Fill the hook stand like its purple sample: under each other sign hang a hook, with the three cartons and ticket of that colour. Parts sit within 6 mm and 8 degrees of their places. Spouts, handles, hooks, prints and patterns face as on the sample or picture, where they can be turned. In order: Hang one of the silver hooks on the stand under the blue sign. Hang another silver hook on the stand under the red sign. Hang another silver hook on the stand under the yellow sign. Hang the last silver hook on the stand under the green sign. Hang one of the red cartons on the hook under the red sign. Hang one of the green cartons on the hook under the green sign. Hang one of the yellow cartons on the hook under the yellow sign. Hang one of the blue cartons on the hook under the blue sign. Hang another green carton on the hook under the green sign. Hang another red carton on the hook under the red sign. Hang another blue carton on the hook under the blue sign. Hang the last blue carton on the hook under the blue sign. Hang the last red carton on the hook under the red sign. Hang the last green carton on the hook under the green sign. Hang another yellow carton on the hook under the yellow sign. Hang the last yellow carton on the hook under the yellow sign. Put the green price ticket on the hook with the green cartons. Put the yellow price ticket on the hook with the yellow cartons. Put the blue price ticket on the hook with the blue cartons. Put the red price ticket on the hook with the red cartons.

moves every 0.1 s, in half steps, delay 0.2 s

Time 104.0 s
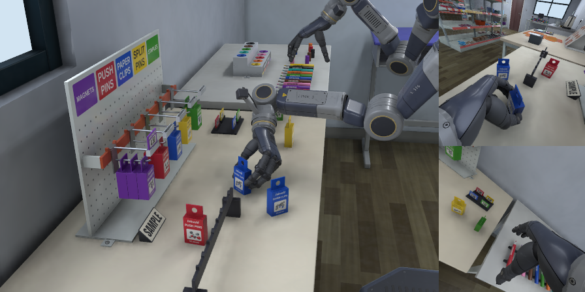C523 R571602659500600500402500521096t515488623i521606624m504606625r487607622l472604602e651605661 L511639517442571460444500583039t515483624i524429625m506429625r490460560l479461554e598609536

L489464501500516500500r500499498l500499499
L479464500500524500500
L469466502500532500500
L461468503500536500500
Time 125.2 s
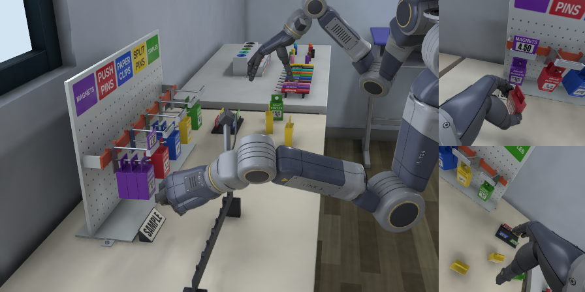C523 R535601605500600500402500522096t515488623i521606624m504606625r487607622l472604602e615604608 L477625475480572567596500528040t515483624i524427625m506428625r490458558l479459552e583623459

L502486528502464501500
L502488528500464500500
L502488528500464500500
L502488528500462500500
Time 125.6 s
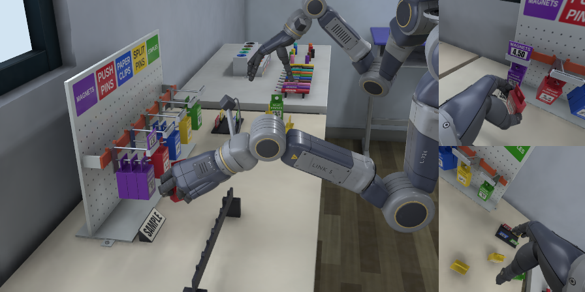C523 R535601605500600500402500522096t515488623i521606624m504606625r487607622l472604602e615604608 L476622481462571559584500554040t515483624i524427625m506428625r490458558l479459552e587624460

L505488528502462501500
L507488529502464501500
L508490528500464500500
L508488528500462500500
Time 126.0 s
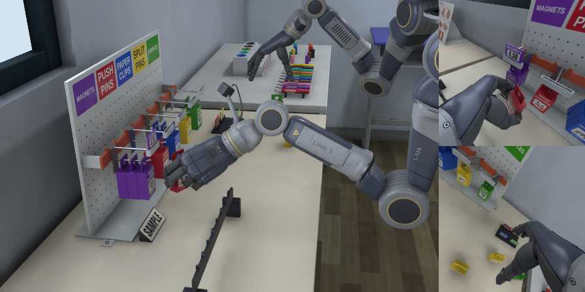C523 R535602605500600500402500522096t515488623i521606624m504606625r487607622l472604602e615604608 L476619488447571547567500575040t515483624i524427625m506428625r490458558l479459552e586623464

L508490528500462500500
L507490529500464500500
L505492528500466500500
L501494527502468501500
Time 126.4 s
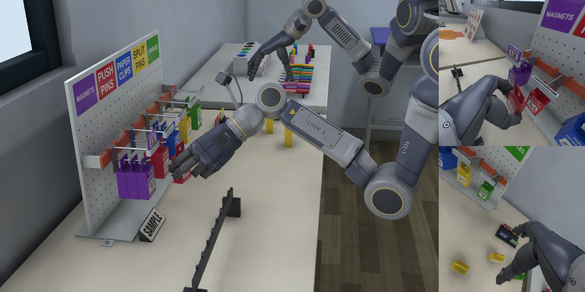C523 R535602605500600500402500522096t515488623i521606624m504606625r487607622l472604602e615604608 L477617494437571530544501590040t515483624i524427625m506428625r490458558l479459552e581621471

L493498523502474501500
L484502518500484500500
L488502508500492500500
L497500500
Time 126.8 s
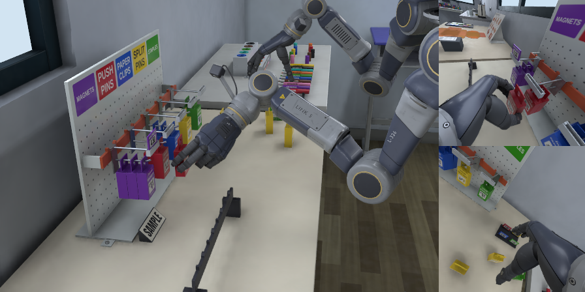C523 R535602605500600500402500522096t515488623i521606624m504606625r487607622l472604602e615604608 L476617499431571516523501597040t515483624i524427625m506428625r490458558l479459552e575617479

Lt502493499
hold
L501500498500502500500
L501500496500506500500
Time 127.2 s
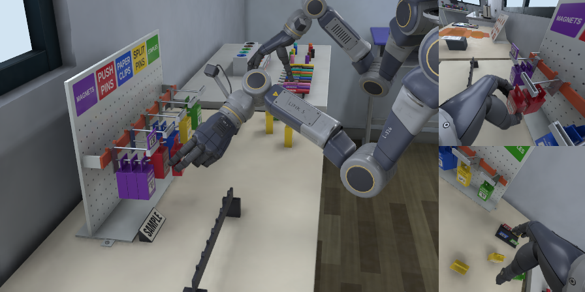C523 R535601605500600500402500522096t515488623i521606624m504606625r487607622l472604602e615604608 L475617500431571514521501598040t516483624i524427625m506428625r490458558l479459552e574616479

L501500493502510501500
L502500491503512503500
L499500492503512503500
L486500498502508501500
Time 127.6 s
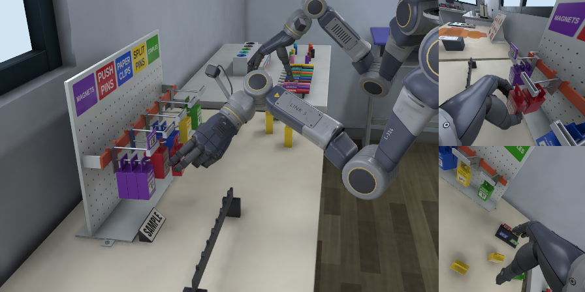C523 R535602605500600500402500522096t515488623i521606624m504606625r487607622l472604602e615604608 L475617500431570519526500597040t516483624i524427625m506429625r490458558l479459552e576618477

L472500502t500493499
L472500505
L479500503
L483502501
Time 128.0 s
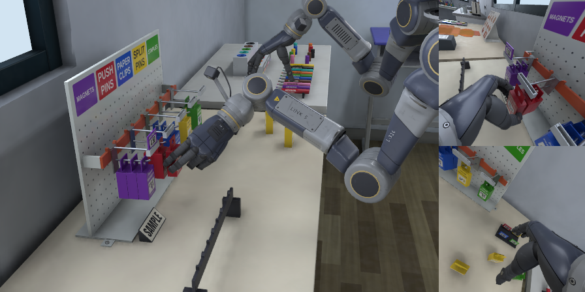C523 R535601605500600500402500522096t515488623i521606624m504606625r487607622l472604602e615604608 L471617500432570522531500595040t516483624i524427625m506429625r490458558l479459552e574617478

L484502500
L486504501
L485504503
hold
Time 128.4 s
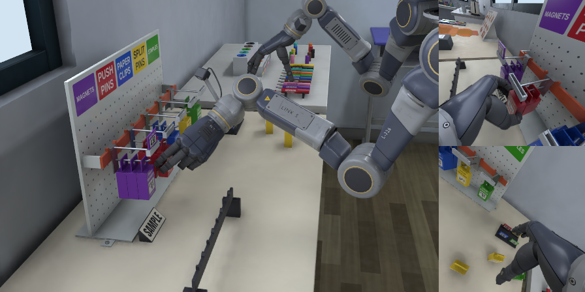C523 R535601605500600500402500522096t515488623i521606624m504606625r487607622l472604602e615604608 L467618501432570522531500595040t516483624i524427625m506429625r490458558l479459552e571615479

L498500499t500495500i500503500m500502500
Lt500498500i500501500m500501500
Lt500501500i500499500m500499500
L501500498t500502500i500498500m500498500
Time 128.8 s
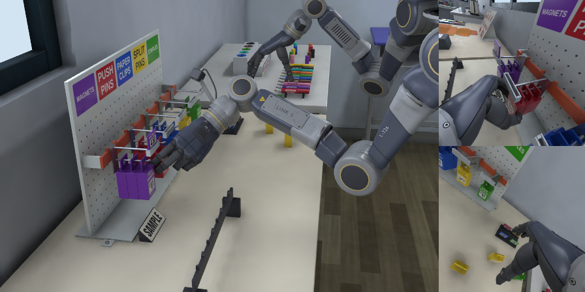C523 R535602605500600500402500522096t515488623i521606624m504606625r487607622l472604602e615604608 L465619501432569522531500595040t516483624i524427625m506428626r490458558l479459552e570615479

Lt500503500i500496500m500497500
Lt500504500i500496500m500496500
Lt500506500i500492500m500490500r500500502l500502502
Lt500504500l501503503
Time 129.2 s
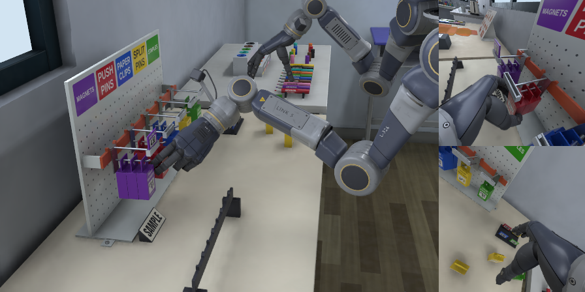C523 R535602605500600500402500522096t515488623i521606624m504606625r487607622l472604602e615604608 L465619501432569522531500595046t515486624i524424625m506426626r490458558l479459552e570615479

Li500495500r500503504l500501505
Ri501500500m501500500r500484501l500495502 Lr500503504l500500504
Ri502500500r500456492l502471507
Ri502500500m502500500r502439465l506443491 Lr500500502l500500502
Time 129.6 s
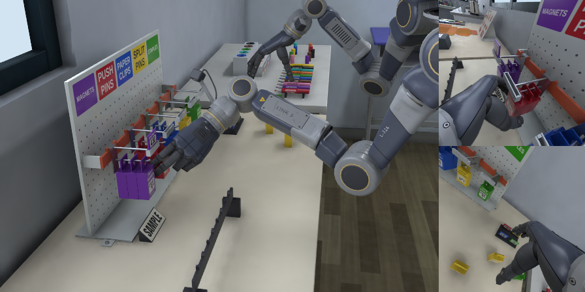C523 R535602605500600500402500522096t515488623i521606624m504606625r487606622l472604602e615604608 L465619501432569522531500595058t515490624i524417625m506416626r490460561l479461556e570615479

Rr503454448l507443463
Rl504469455 Lr500499502
Rl501493468
Rl500500490
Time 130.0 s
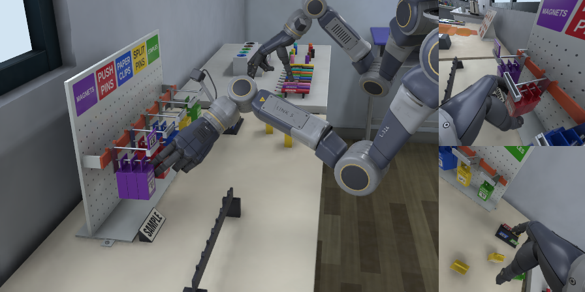C523 R535602605500600500402500522096t515488623i523606624m506606625r490540579l479539581e615604608 L465619501432569522531500595059t515490624i524416625m506416626r490461564l478461559e570615479

R501498498t500502501i500496501m500498500r500501496l501500495 L503498497r500500501
R507502519494500500500t500511501i500486501m500489500r500501496 L521496491500502500500
R514508546487498502500t500511501i500486501m500488500l500501498 L542492481498506499500
R518512568479496506500t500513500i501489500m500488500 L558480463497514495500
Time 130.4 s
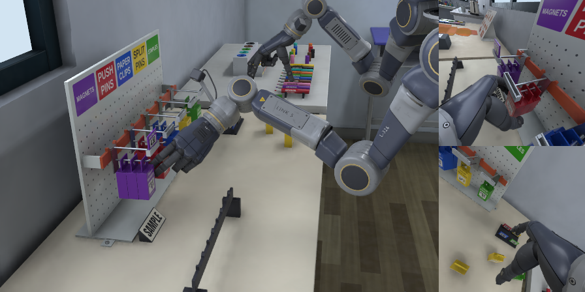C523 R535602606500600499402500522096t515489623i523602625m506605625r490540568l479538561e616605608 L465619501432569522531500595059t515490624i524416625m506416626r490460566l478461559e572616479

R519514579471496507500t500512500i501491500m500488500 L562470440497518495500
R518516587466494505500t500506500i500496500m500490500 L553462419497522495500
R518518589465494507500t500506500i500496500m500495500 L540456408495524493500
R519522592464494506500t500504500i500499500m500499500 L530454400495524493500
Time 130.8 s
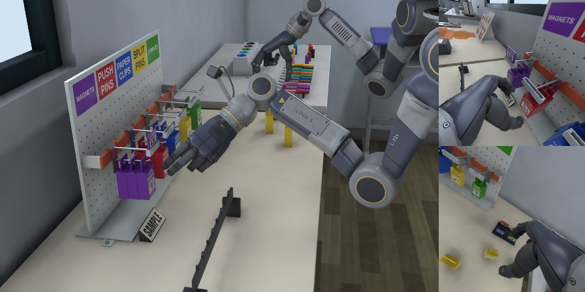C523 R538605621497598481402501519066t515506624i524586626m506588625r490540566l479539559e620605608 L477614492437572528541501591059t515490624i524416625m506416626r490460566l478461559e581621470

R520524593464494506500t500514499i500495499m500496499r500500498l500500499e497464534 L528454400495524493500
R520528588465496507500t500503500i500499500m500498500r499500500l501500500 L529454398495524493500
R518532581468498507500t500497500m500499500r500500501 L529454398495524493500
R513536556476496503500m500501500r500500501l500500501 L530456400495524493500
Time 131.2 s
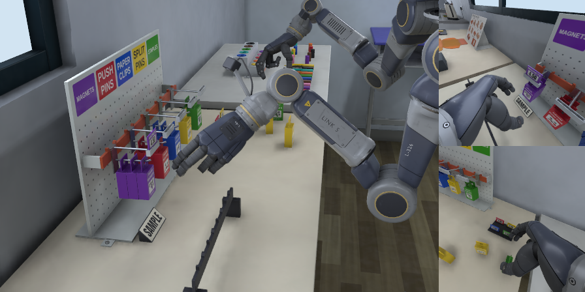C523 R542609640494589455401501514052t515515624i524582625m506583625r490540565l479539559e619598614 L484604471446576536557501582059t515490624i524416625m506416626r490460566l478461559e581622465

R511538533485498503500 L533458400494524492500
R507528514t500499500 L537460405494524495500
L539462412494522495500
R503500497501500498500 L538470427497516495500
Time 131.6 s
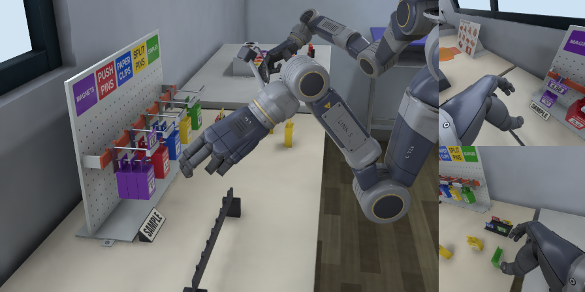C523 R544617651492580440401499512058t515510624i524584626m506583625r490540566l479539560e615593618 L492595450457580542571500571059t515490624i524416625m506416626r490460566l478461559e571619462

L531478445
L519488469498504499500
L508494488
L503500497500500500500
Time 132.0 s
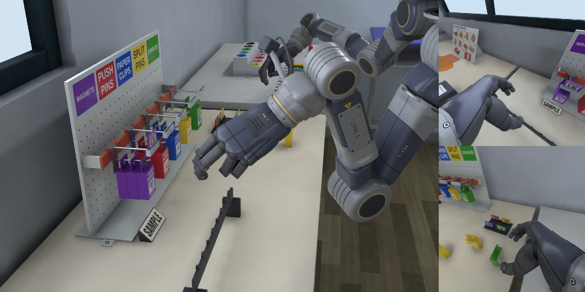C523 R545617651493580440401500512058t515510624i524584626m506583625r490540566l478539560e615593618 L499589436463582544577500564059t515490624i524416625m506416626r490460566l478461559e562615457

R501498498
hold
R499514489
R497536476
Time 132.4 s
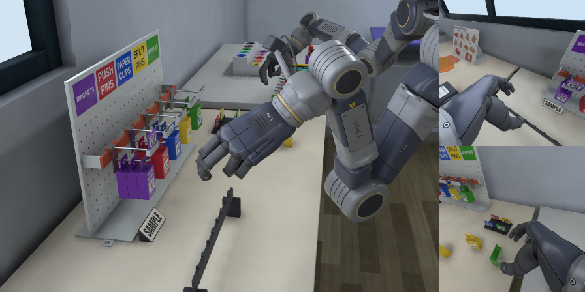C523 R545617651493580440401500512058t515510624i524584626m506583625r490540566l478539560e615593618 L499589436464582544578500563059t515490624i524416625m506416626r490460566l478461559e562615457

R496552468
R497558466
R497560466
R498558469t500503500i500498500m500498500
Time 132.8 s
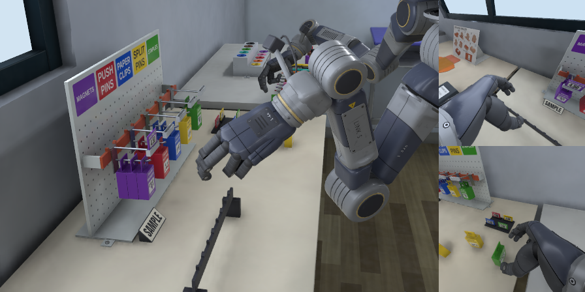C523 R544626646493580440401500511058t515510624i524584626m506583625r490540566l478539560e616599613 L499589436464582544577500563059t515490624i524416625m506416626r490460566l478461559e562615457

R499550473t500506500i500495500m500495500e506520481
R498538477e506514487
R500522487500500500500t500505500i500495500m500495500
Rt500504500i500495500m500496500
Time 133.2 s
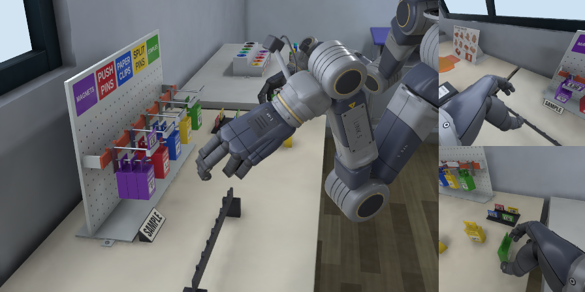C523 R543638640493580440401500511051t515514624i524580626m506580625r490540566l478539560e618604608 L499589436464582544577500563059t515490624i524416625m506416626r490460566l478461559e562615457

Rt500504500i500494500m500496500
Rt500503500i500494499m500496500
Rt500504500i500494499m500496500
Rt500499500i500499500m500496500
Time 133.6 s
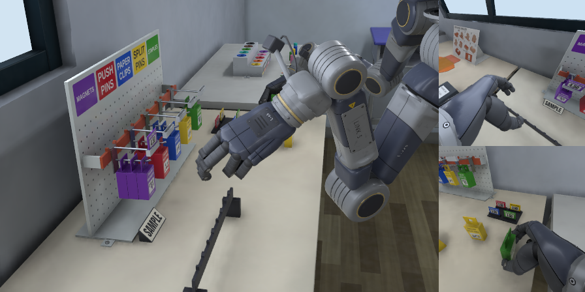C523 R543640639493580440401500511042t515518624i524574626m506575625r490540566l478539560e618605608 L499589436464582544577500563059t515490624i524416625m506416626r490460566l478461559e562615457

Rt500503500m501500500
Rt500508499i499497500m500499500r500500498l501500498
R503498497m500499499r500500497
R501496496t501508499i499495499m500496499r500500497l501500497
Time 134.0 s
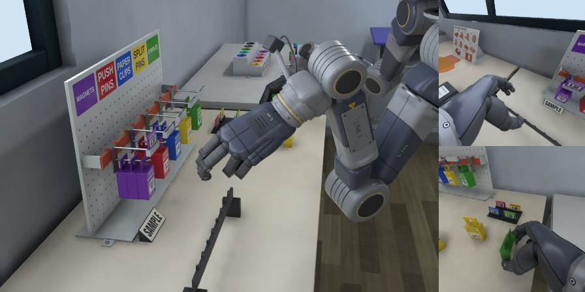C523 R543640639493580440401500511041t515517625i524573626m506574625r490540566l478539560e618605608 L499589436464582544577500563059t515490624i524416625m506416626r490460566l478461559e562615457

Ri500494499r500500497
Rr500500497l500500498
Ri500495499r500500497l500500498
hold
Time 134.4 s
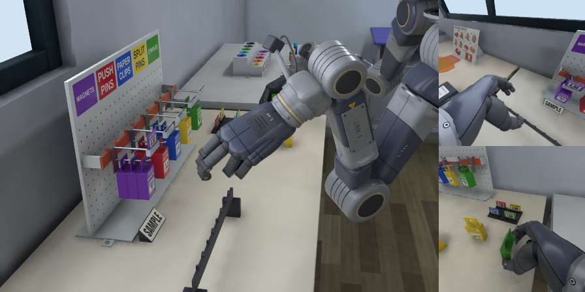C523 R543640639493580440401500512039t515519624i524573626m506573625r490540562l479539557e618605607 L499589436464582544577500563059t515490624i524416625m506416626r490460566l478461559e562615457

R503492497r500501497l500501498
R501476496
R494464492499506502500
R482456484499514502500t501508499r500501499l500501498
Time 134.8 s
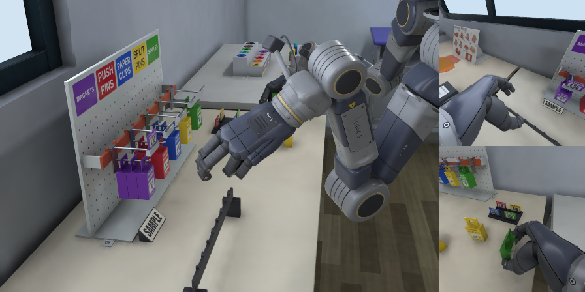C523 R543638639493580440401500512039t515518624i524572625m507573625r490541559l479540554e618605607 L499589436464582544577500563059t515490624i524416625m506416626r490460566l478461559e562615457

R471456475500524500500
R464458469500532500500
R460460466499536502500
R459464462499536502500
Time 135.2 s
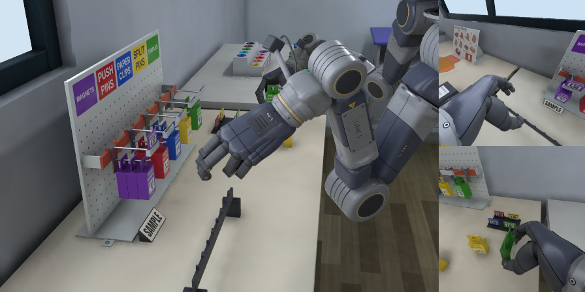C523 R536629634483580442404500528039t515518624i524572625m507573625r490542558l478541552e619609603 L499589436464582544577500563059t515490624i524416625m506416626r490460566l478461559e562615457

R459468459500538500500
R460470455500538500500
R459472452499538502500
R458474451499536502500
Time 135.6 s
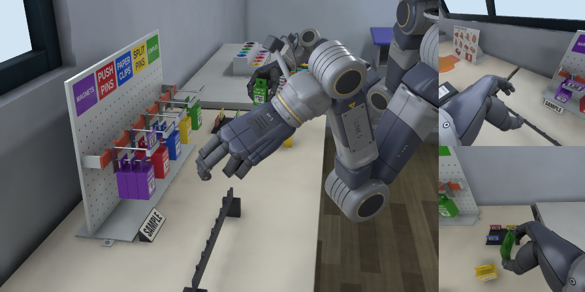C523 R527622626467579449416500554039t515518624i524572625m507573625r490542558l478541552e619615594 L499589436464582544577500563059t515490624i524416625m506416626r490460566l478461559e562615457

R459476449499536502500e493514471
R460478448499538502500
R463480448499538502500
R463484445500538500500
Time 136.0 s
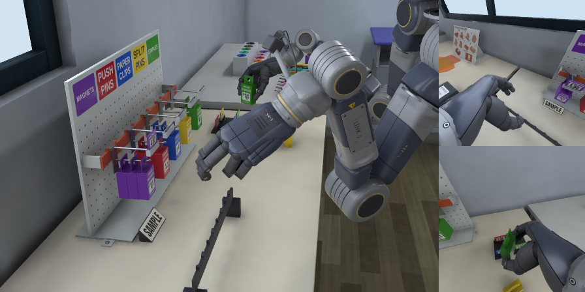C523 R517617616454579459434500575039t515518624i524572625m507573625r490542558l478541552e618619586 L499589436464582544577500563059t515490624i524416625m506416626r490460566l478461559e562615457

R464486443500538500500
R466486442499538502500
R468488441499538502500
R468492439500538500500
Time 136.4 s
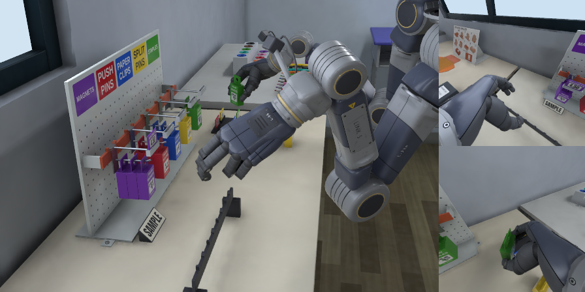C523 R508614604444578473457500590039t515518624i524572625m507573625r490542558l478541552e612620582 L499589435464582544577500563059t515490624i524416625m506416626r490460566l478461559e562615457

R471494438502538501500
R472498437500538503500e442484503
R474500435499538502500
R475502437499538502500
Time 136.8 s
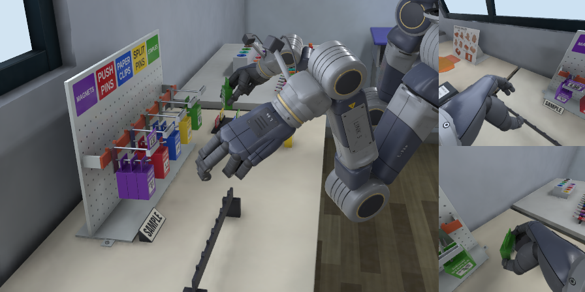C523 R501613591438578490484500599039t515518624i524572625m507573625r490542558l478541552e601618581 L499589435464582544577500563059t515490624i524416625m506416626r490460566l478461559e562615457

R475506437499536502500
R477510438500534500500
R477514444500530500500
R471516457499520502500
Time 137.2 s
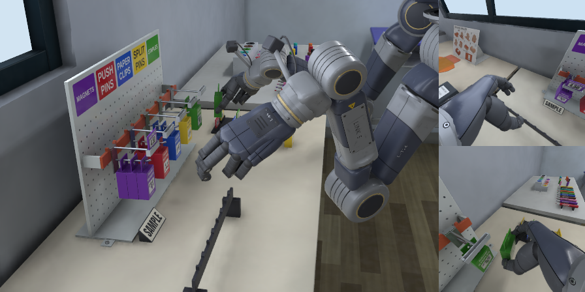C523 R496615578438578507512500599039t515518624i524572625m507573625r490542558l478541552e586613577 L499589435464582544577500563059t515490624i524416625m506416626r490460566l478461559e562615457

R474514472499510502500
R486506488
hold
hold
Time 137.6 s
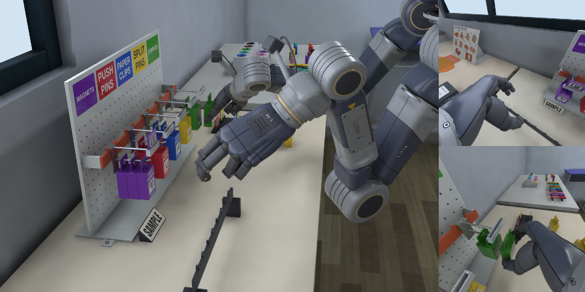C523 R490618571438578514522500598039t515518624i524572625m507573625r490542558l478541552e578609572 L499589435464582544577500563059t515490624i524416625m506416626r490460566l478461559e562615457

hold
hold
R502500501
R502502504
hold
